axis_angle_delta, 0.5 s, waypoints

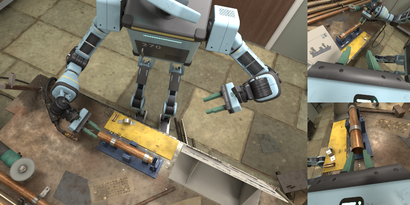R 520 -222 78, 21 83 -52, 97 -25 0, 26. L 397 241 318, 22 -80 -56, -96 -27 1, 47. Base. Camera 949 58 1148, -53 -4 -85, -19 98 8

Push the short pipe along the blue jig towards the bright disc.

right position: 0.2 0.8 0.0
left position: 0.0 0.0 0.0
base: 0.0 0.0 0.0
